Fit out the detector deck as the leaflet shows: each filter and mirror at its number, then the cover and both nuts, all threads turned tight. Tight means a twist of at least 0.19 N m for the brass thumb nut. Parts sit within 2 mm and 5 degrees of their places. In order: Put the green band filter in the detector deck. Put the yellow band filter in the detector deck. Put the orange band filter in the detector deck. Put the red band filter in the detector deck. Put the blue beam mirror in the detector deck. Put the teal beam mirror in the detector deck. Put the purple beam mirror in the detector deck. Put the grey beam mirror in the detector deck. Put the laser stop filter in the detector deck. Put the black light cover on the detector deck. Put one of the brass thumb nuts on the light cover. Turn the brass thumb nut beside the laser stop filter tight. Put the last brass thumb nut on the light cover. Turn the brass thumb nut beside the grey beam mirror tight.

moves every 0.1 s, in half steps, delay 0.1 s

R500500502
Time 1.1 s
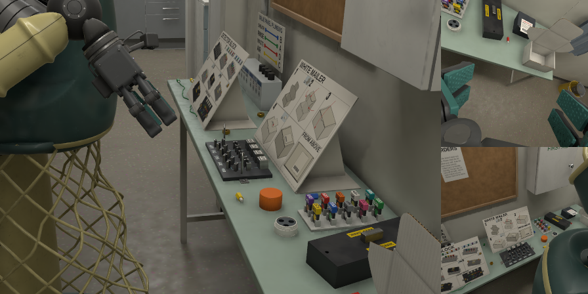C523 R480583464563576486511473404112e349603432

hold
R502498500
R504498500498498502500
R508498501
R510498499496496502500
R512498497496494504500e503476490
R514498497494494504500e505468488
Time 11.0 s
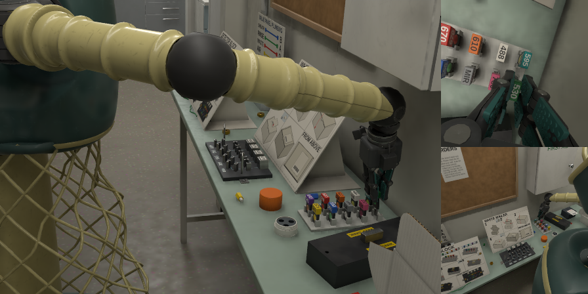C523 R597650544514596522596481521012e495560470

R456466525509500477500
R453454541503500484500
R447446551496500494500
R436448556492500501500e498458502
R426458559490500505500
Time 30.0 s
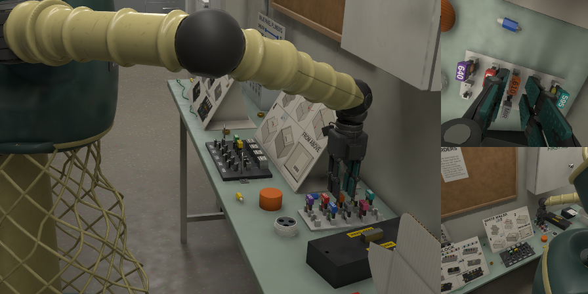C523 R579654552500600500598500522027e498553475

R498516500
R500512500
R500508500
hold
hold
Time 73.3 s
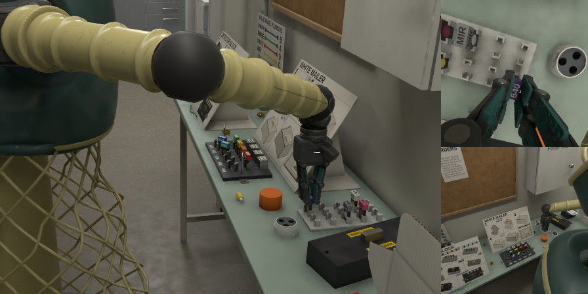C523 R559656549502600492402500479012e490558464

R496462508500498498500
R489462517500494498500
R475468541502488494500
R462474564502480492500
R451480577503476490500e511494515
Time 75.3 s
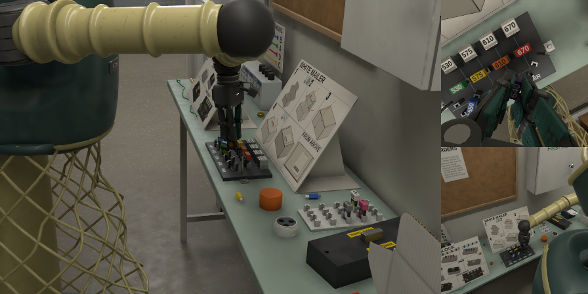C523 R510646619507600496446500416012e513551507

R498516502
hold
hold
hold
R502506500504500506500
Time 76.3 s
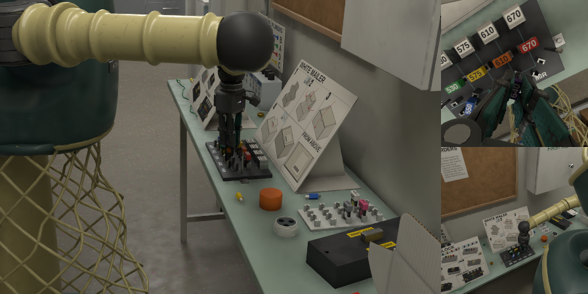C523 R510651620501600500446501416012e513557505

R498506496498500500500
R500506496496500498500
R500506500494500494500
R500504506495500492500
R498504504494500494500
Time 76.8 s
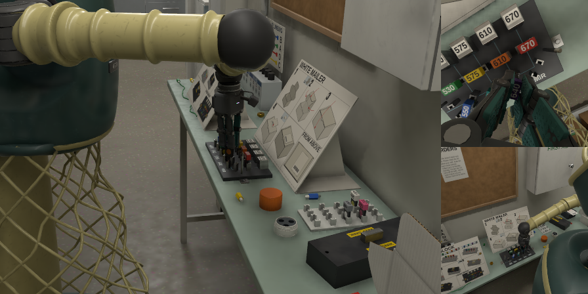C523 R510652619504600497446500416012e514556507

R498506502498500496500
R498504502
R500500502500500498500
hold
hold
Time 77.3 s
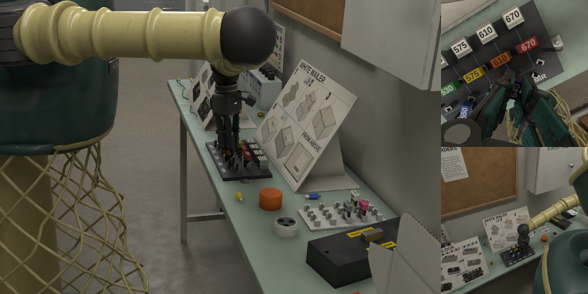C523 R510652620507600495446500416012e515555510

R500508502
R500516502
R500520500
R500518500
R500512500
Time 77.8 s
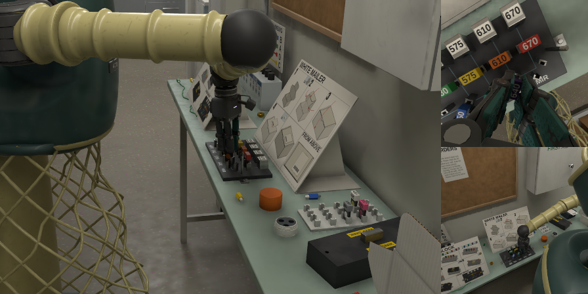C523 R510656620507600495446500416012e515556510

R500506502500500500510
R500502502500500500508
hold
hold
R500498500
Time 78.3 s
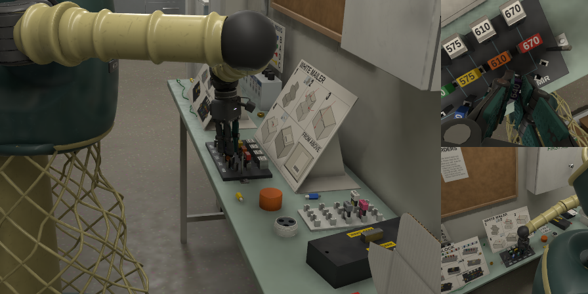C523 R510657620507600495446500416019e515557511

R500484500
R502470498e496486494
R509464491500502498500e493484482
R519464479502506498500
R537470458502512496500
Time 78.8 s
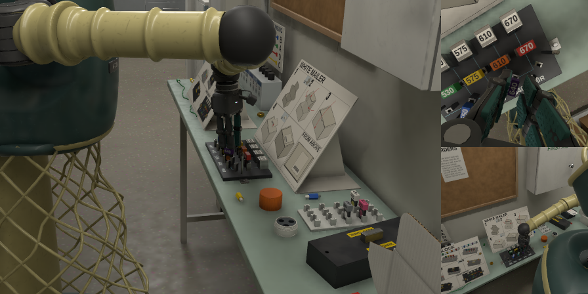C523 R512650617508600496445501417020e513553506

R554476439504516494507
R563482430504518492500
R567488424504520492500
R569494422504522494500
R571498422504522494500e462506428
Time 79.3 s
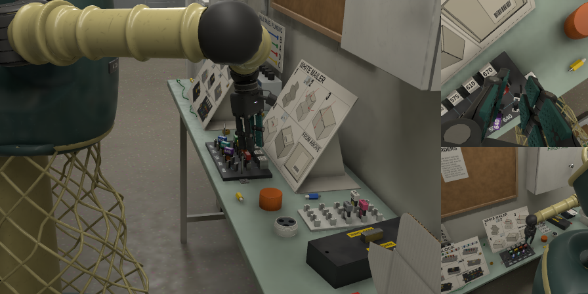C523 R527645600513599498432508427027e506550490

R571502422504522494500
R569506422502522496500
R567508422502522498500
R569506424502522500500
R569506422500522502500
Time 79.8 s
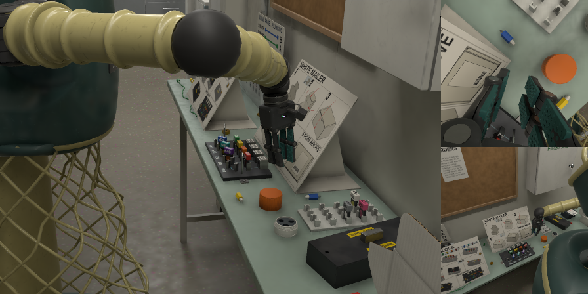C523 R548646576515599498417512445027e495552472

R569506422498522502500e482514473
R571508424498522504500e487514481
R573510426498522506500e495510492
R573510428498524508500
R573510428498524508500
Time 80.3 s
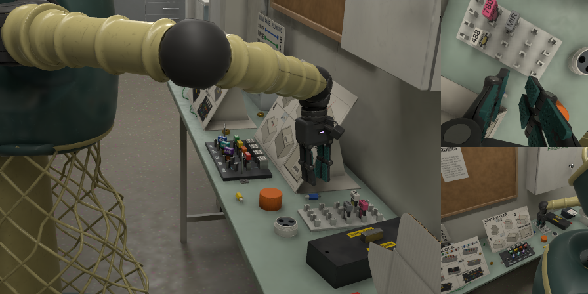C523 R566649557510599495408507462027e492554468

R566510434496522508500
R556510443496518506500
R538514462496512504500
R521516479498508502500
R510510493
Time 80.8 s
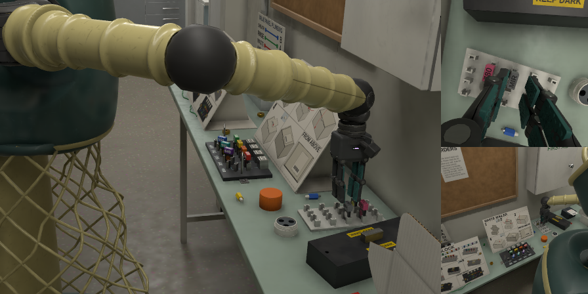C523 R581653541501600492402500478027e495557470

hold
hold
hold
hold
R498508500
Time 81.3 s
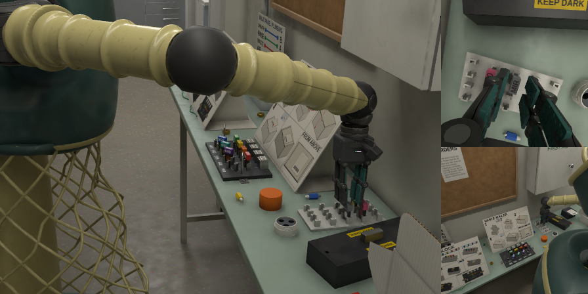C523 R581653541502600491402500479027e495558470

R498514500
R500518500
R500518502
R498514502
R500508500
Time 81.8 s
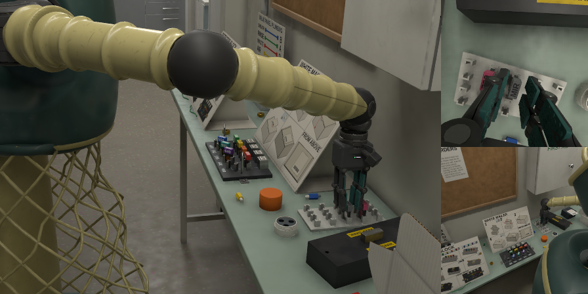C523 R581657541502600491402500479027e495559471

R500504500
hold
R500500502500500500473
hold
hold
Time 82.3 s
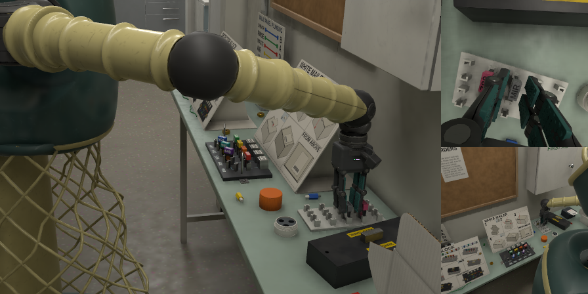C523 R581658541502600491402500479012e495560471

hold
hold
hold
R500484500
R498468502e494488494
R494462506500498500500e494486494
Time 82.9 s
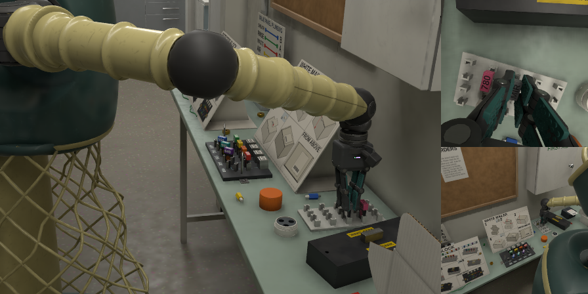C523 R581656541502600491402500479012e495559471

R487468513500496498500e493484492
R474474528502492494500e491482489
R457484547502486492500e491486489
R440488562502480492500e493490492
R433486572502476492500e494488494
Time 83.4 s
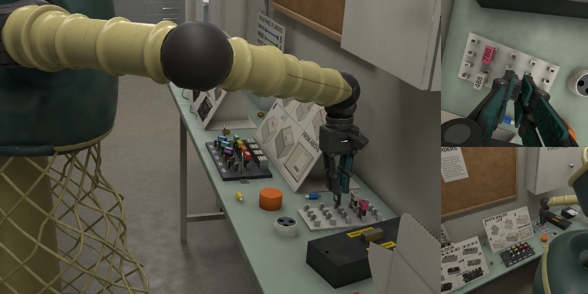C523 R572649551509599493405506468012e493554468

R431488576502476492500e498492498
R431488578502476492500
R431488578502476494500
R431488578502476496500
R431490578502476498500
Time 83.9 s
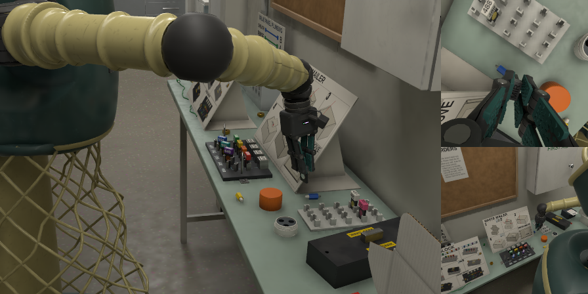C523 R553645572517599498416513447012e494551470

R431490578500476500500
R431490578498476502500e527496542
R431492578498476504500
R431492578498478506500
R431492578498478506500
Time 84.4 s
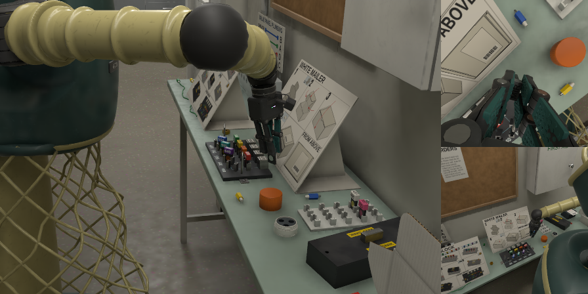C523 R534643594516599500430511430012e502549482

R429494574496478508500
R426500565494478508500e532500564
R427510544491480509500e525506550
R436520522491482509500e518510535
R462524506496488506500
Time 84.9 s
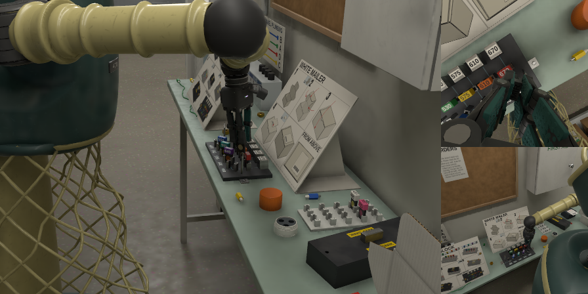C523 R515645608509600496445501417012e509549497

R482524501498496504500
hold
R500504500
hold
hold
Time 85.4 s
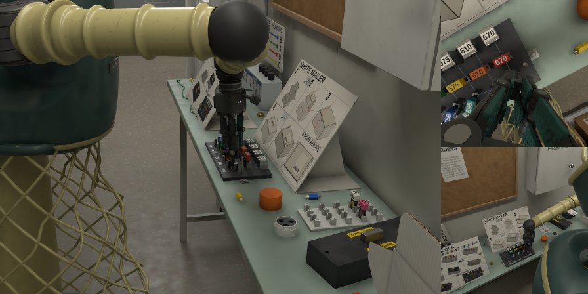C523 R512648608507600495446500416012e510551498

hold
hold
R502510502506500506500
R504520500509500513500
R504518498505500510500
R504510498
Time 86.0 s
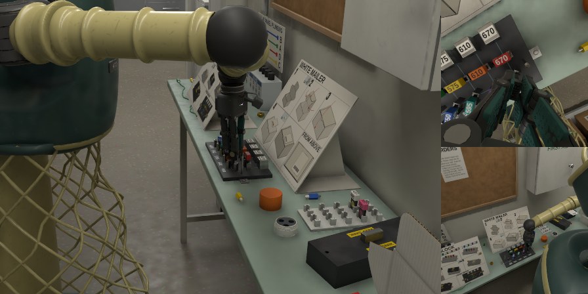C523 R513650608502600498446500416012e509554496

R498504500
R494504496
R496504496500500498500
R500504496498500498500
R502502502496500496500
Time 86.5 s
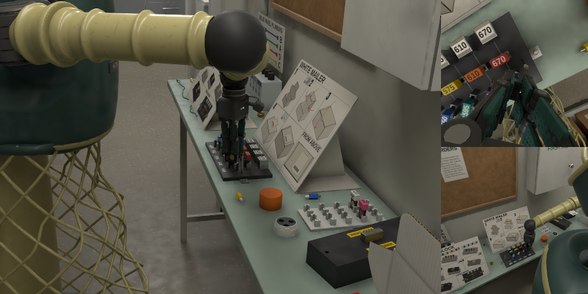C523 R513651608502600499446500416012e509555495

R500502506495500492500
R498504504495500492500
R498504502496500494500
hold
hold
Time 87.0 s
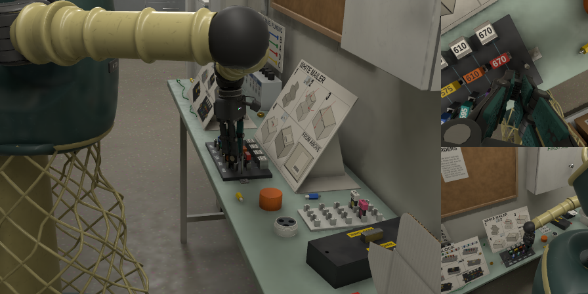C523 R512653608508600495446500416012e511553499

hold
R500508502
R500518502
R500520502
R500516502
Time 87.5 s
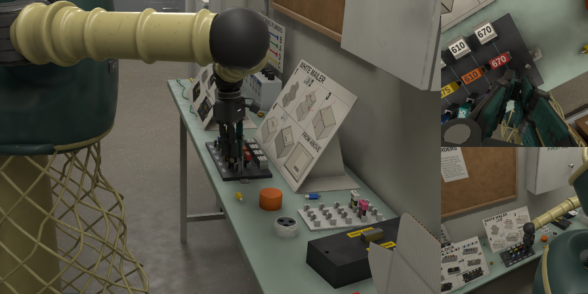C523 R512655608508600495446500416012e511555499

R500512502
R500508500500500500510
R500504500500500500508
R500500500
hold
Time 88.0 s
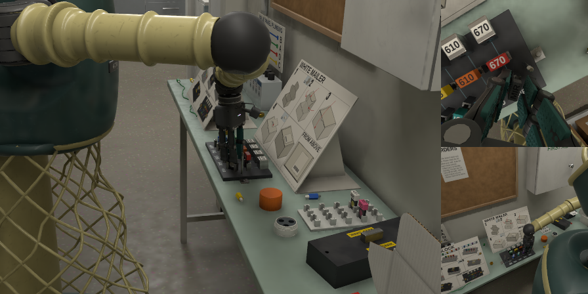C523 R512657608507600495446499416020e511556500

R500496502
R500484502
R500468500
R500460500
R502460498e495482492
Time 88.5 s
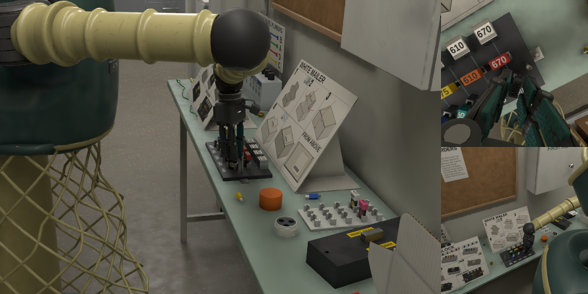C523 R512653608508600495446500416020e511552499

R511466491502502498500
R521474479502506496507
R541486460504512494500
R560496444505518490500
R570502432505522490500
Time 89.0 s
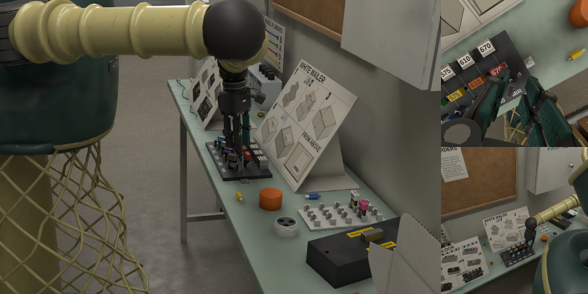C523 R519646602511599497441504420027e505549489

R575502429505524488500
R577502427505526488500e464508438
R577504427503526490500e467512446
R575506427501526492500
R575506427498526494500
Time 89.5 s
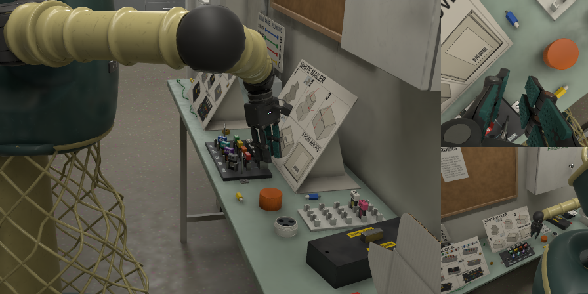C523 R540647581519598497424513436027e496550474

R577506431496526496500
R580506435496526498500
R586512441494526500500
R589518448492528501500e513516515
R591520458492528503500
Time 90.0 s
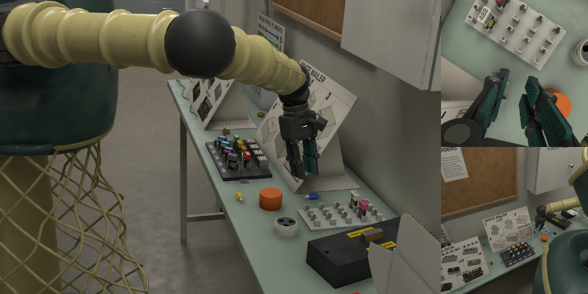C523 R560649564520598490412513454027e495551471

R592518468492526507500
R587506479491522509500
R575496491491518509500
R554498497492512507500
R534504502494508504500
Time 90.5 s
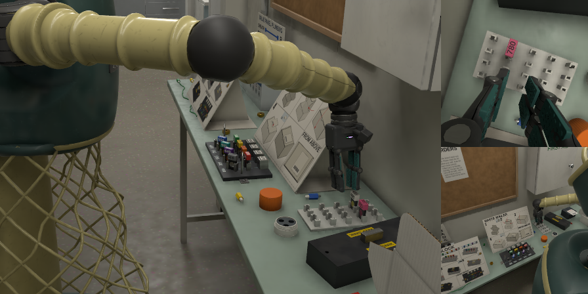C523 R585652555507597479403502477027e505555486

R514506503
hold
R500498500500500500500
hold
hold
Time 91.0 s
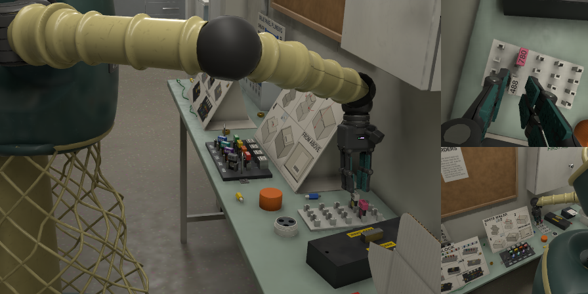C523 R588652555505597477402500479027e506556488

R500508500
R498516500
R498522500
R500522500
R500516502
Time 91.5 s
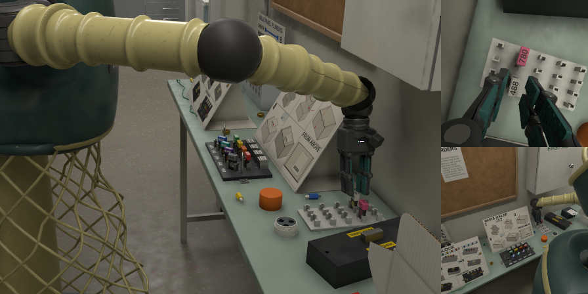C523 R588656555505597477402500479027e506558489

R500508502
hold
hold
R500500500500500500473
hold
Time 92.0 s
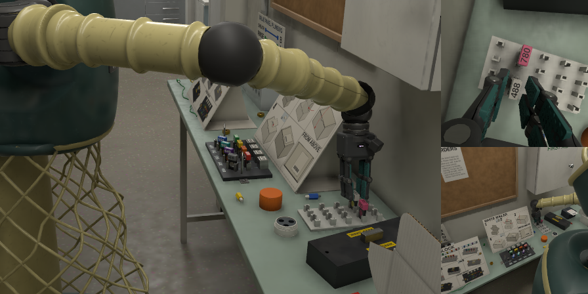C523 R589658555505597477402500479027e507559489

hold
hold
hold
hold
R498484500
R498470502
